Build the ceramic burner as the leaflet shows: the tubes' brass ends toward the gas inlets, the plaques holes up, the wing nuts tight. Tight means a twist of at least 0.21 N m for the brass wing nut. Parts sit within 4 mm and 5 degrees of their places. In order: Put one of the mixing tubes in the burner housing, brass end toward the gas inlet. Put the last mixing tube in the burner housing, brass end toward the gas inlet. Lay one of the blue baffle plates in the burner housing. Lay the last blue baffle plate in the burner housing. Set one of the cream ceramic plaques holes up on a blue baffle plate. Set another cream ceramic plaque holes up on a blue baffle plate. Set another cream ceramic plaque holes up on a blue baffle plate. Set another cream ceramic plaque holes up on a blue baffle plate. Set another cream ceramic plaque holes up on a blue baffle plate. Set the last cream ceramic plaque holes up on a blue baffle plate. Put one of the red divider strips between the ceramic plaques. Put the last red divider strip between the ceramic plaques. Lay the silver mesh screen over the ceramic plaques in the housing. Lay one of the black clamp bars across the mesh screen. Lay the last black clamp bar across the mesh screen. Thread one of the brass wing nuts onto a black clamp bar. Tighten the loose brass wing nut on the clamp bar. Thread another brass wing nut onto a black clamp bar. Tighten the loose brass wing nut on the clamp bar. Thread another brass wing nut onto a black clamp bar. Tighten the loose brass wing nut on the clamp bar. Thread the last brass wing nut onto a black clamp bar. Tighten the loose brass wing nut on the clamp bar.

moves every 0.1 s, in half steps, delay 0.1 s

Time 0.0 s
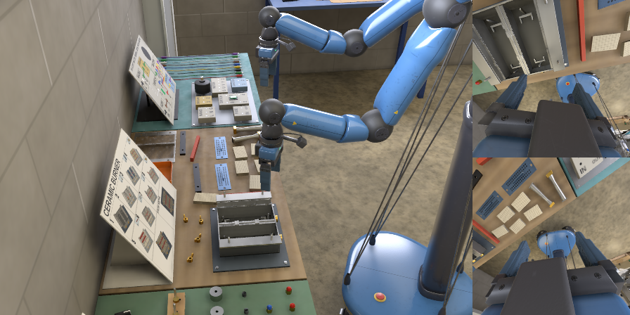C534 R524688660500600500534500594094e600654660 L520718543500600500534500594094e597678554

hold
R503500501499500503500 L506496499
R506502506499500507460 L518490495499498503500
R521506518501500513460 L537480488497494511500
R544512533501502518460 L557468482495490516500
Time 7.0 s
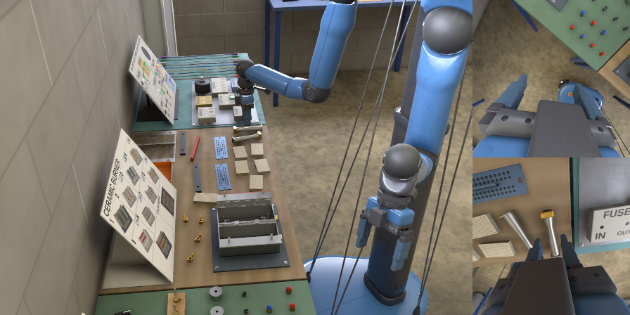C534 R503743678500600500489500599038e564683627 L575701445485596474446514583094e619684520

hold
R502514499
R502528499
R504540500
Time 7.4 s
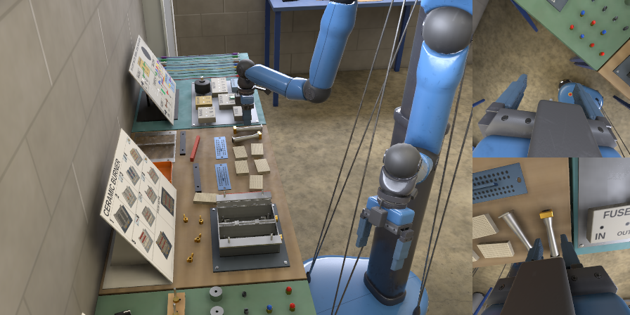C534 R503744679500600500489500599038e564683627 L575700445485596474446514583094e619684520

R503542501
R500534500
R498520501
R500508500
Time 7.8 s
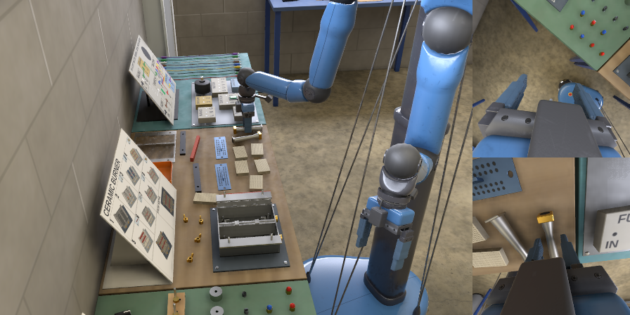C534 R504753679500600500489500599038e564683628 L575700445485596474446514583094e619684520

hold
hold
R500500500
R500500500500500500462
hold
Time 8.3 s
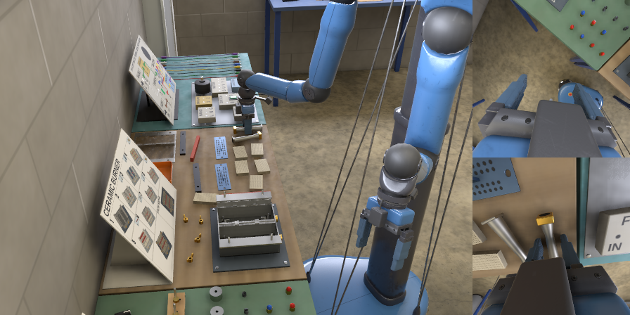C534 R504754679500600500489500599038e564683628 L575701445485596474446514583094e619684520

hold
hold
hold
hold
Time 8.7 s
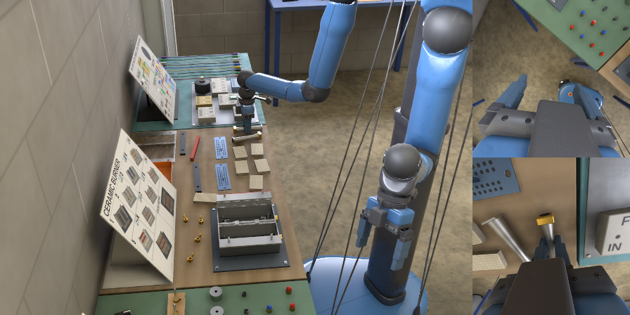C534 R504754679500600500489500599017e564683628 L575701445485596474446514583094e619684520

R500498500
R500486500500498500500
R500468496500496500500
R501450472500486500500
R500438447500474500500
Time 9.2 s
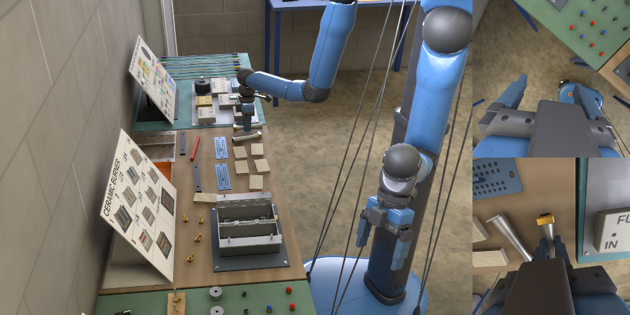C534 R504751678500600500488500599017e565683627 L575700445485596474446514583094e619684520

R499442420500460500500
R499452400500448500500
R500462393500442500500
R499466391497440499500
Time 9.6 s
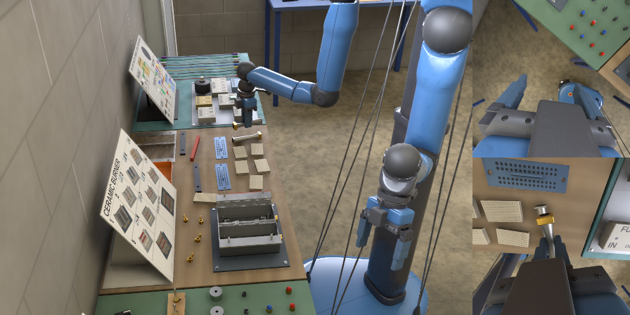C534 R503738662500600501459499591017e572684620 L575701445485596474446514583094e619684520

R499468391497440499500
R499470391497440499500
R499472391497440499500
R499472388498440501500
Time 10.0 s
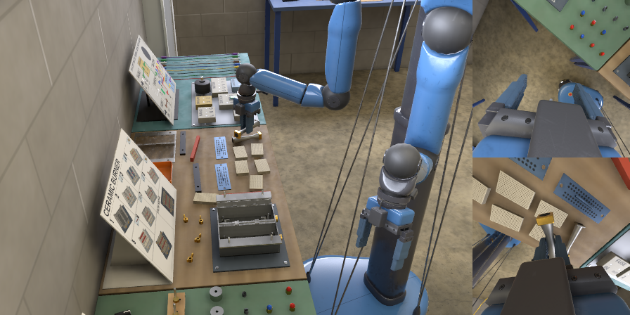C534 R503731638500600501423500564017e579684617 L575701445485596474446514583094e619684520

R498474386498440501500
R499478388499440498500
R499482388499440498500
R500486385497442499500
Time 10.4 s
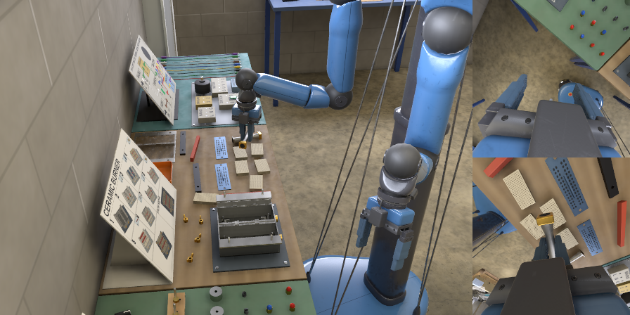C534 R503725613500600501403500523017e581684618 L575701445485596474446514583094e619684520

R499488384497440499500
R500490385497440499500
R500494385498440501500
R502498384498440501500
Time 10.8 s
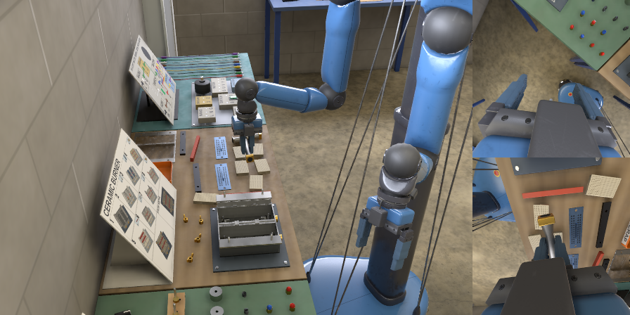C534 R503723588500600500402500478017e574684617 L575700445485596474446514583094e619684520

R502498384497440499500
R502498384499440498500
R502500384500440500500
R500500385498440501500
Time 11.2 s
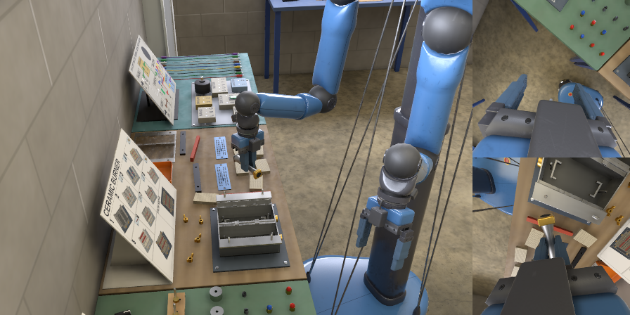C534 R503722563500600501423500437017e565683609 L575700445485596474446514583094e619684520

R500500385497442499500
R502500384497442499500
R502504384498440501500
R502514384498440501500
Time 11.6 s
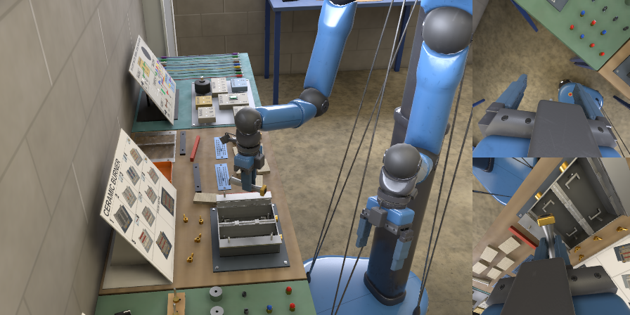C534 R503723538500600500458500409017e556679595 L575701445485596474446514583094e619684520

R501532392500444500500
R501554403498452501500
R501576440497466499500
R501586477498480501500
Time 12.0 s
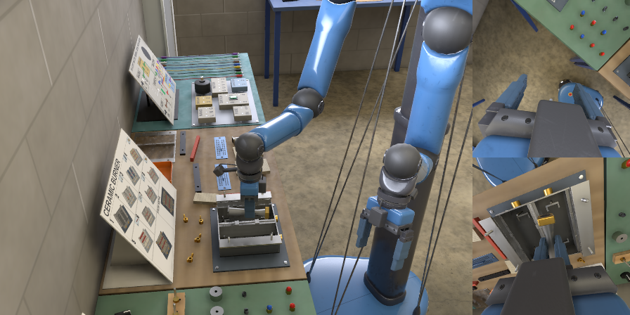C534 R503730514500600501498501400017e549672579 L575701445485596474446514583094e619684520

R500568496
R498540501498498501500
R498518501
R500508500
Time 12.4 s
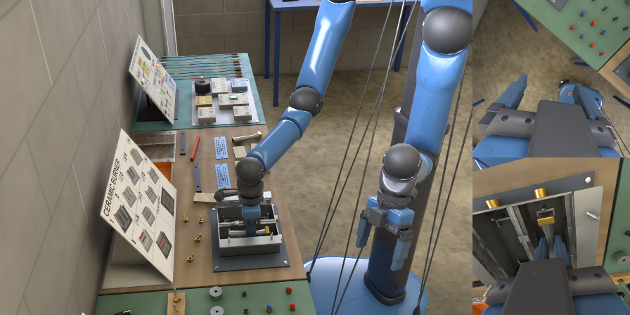C534 R503745511500600500508500400017e548669576 L575701445485596474446514583094e619684520

hold
hold
hold
hold
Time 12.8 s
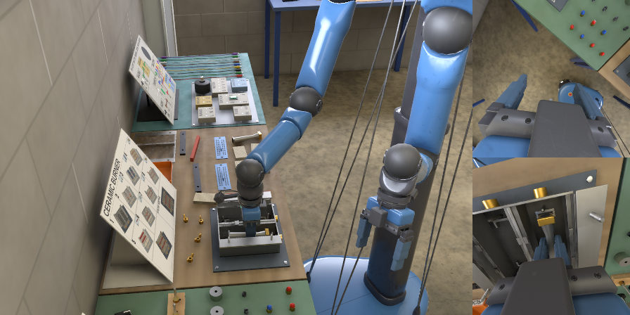C534 R503746511500600500508500400017e547669575 L575701445485596474446514583094e619684520

hold
R501500502
R499502503499498498500
R499506503
R498508501501500497500
R500508500
